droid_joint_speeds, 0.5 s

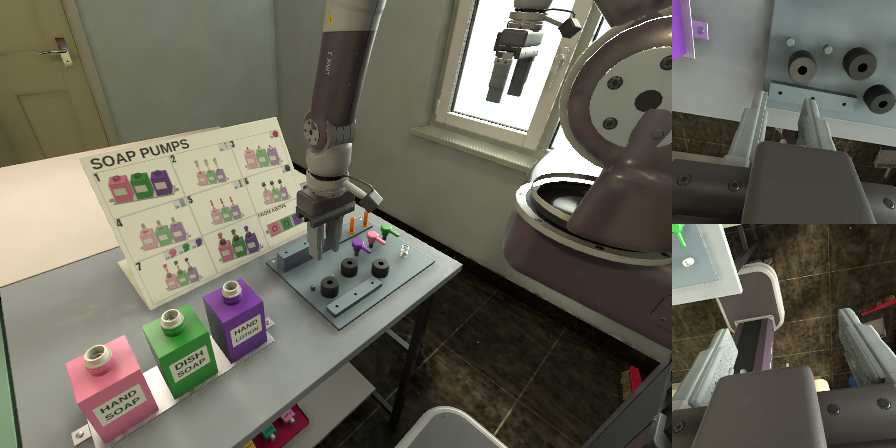R joints 17 4 17 119 0 40 -16, 349 -275 362, 0 -1 -100, 0 -100 1, 94. L joints 1 34 42 91 -4 13 2, 406 196 132, 0 1 -100, -1 -100 -1, 31. Torso joints 860. Base. Camera 35 536 519, 59 -59 -55, -68 -73 5

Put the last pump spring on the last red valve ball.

[0.00, 0.00, 0.00, 0.00, 0.00, 0.00, 0.00, 0.00, -0.76, 0.26, -0.01, -0.23, 0.03, -0.03, 0.73, 0.68, 0.000, 0.000, 0.000, 0.000]
